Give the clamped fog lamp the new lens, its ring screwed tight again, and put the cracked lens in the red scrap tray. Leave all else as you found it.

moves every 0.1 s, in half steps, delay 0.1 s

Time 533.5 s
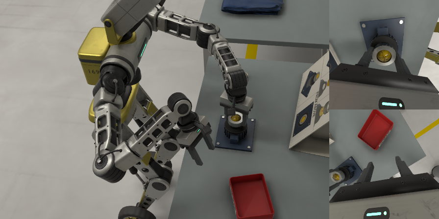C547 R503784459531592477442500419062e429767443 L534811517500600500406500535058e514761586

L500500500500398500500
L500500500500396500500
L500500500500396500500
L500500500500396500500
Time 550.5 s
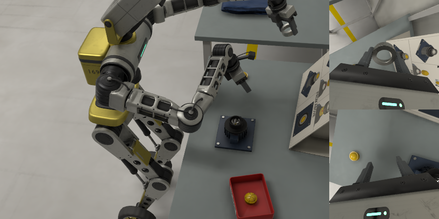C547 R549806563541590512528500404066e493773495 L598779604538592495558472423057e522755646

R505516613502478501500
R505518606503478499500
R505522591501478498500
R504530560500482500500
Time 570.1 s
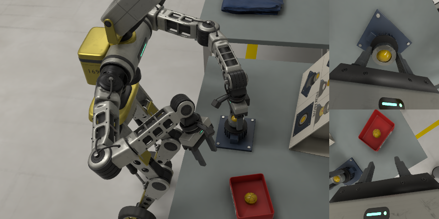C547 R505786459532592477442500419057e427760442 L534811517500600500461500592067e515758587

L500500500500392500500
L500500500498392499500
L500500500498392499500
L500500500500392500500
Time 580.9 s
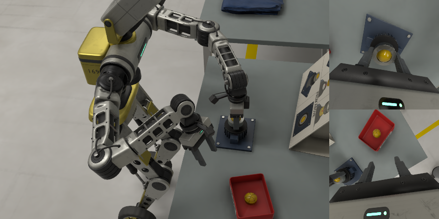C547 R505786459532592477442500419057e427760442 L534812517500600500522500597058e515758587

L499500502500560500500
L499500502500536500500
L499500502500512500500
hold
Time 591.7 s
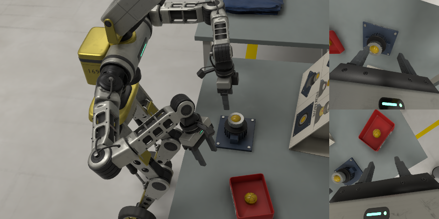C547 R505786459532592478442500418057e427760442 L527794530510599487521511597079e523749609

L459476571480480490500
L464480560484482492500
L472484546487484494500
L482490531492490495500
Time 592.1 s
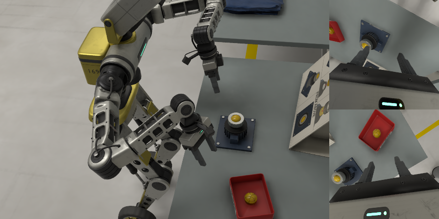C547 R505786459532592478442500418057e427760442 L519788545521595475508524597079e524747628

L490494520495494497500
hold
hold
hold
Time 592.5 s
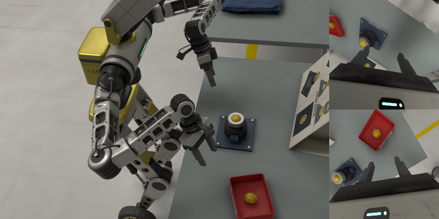C547 R505786459532592477442500419057e427760442 L516787550525593472503528596079e524747633

hold
hold
hold
hold
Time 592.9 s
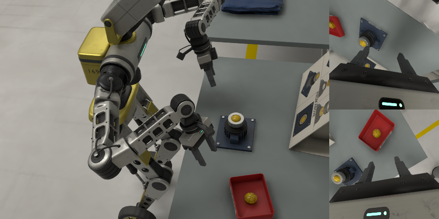C547 R505786459532592477442500419057e427760442 L516787550525593472503528596079e524746633

hold
hold
hold
hold
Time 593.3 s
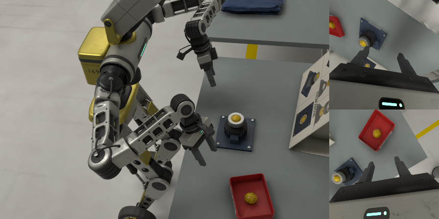C547 R505786459532592477442500419057e427760442 L516787549525593472503528596079e524747633

done
